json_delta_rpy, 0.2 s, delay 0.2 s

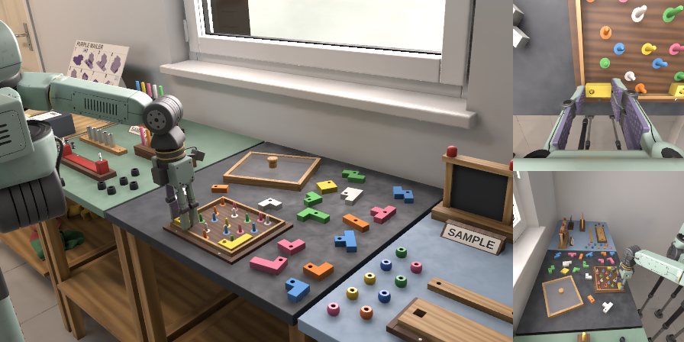R 557 42 37, 3 0 -100, 0 -100 0, 42. Base. Camera -33 -834 590, 63 66 -40, 70 -71 -8

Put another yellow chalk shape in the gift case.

{"arm": {"grip": 0.48}}
